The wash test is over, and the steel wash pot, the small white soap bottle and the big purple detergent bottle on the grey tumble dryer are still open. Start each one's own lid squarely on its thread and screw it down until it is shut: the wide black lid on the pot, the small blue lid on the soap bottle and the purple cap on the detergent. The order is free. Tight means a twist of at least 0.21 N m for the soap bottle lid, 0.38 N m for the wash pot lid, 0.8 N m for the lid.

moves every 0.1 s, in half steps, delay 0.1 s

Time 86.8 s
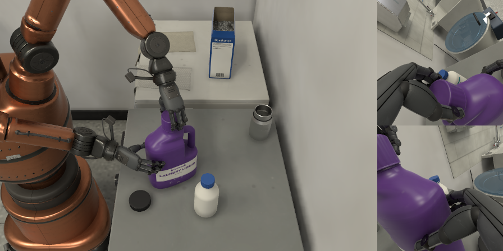C548 R476718422580537548551500414076t513494604i518584604m503583606r489580602e356672418 L489687427500600500455500589049t517498605i518438605m503435605r490439602e428592479

L504500503499554498500e531522504
L502502504499554498500
L501502502499554498500t493477498
L505502504499554498500
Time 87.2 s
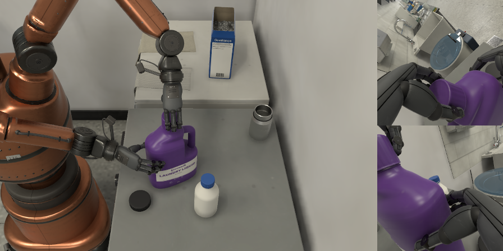C548 R476718422580537548551500414076t513494604i518584604m503583606r489580602e356672418 L488687428500600500493500600049t516498605i518437605m504435605r489439602e434596480

L505502504499554498500
L505502504499554498500
L504502503499556498500
L504502503499554498500
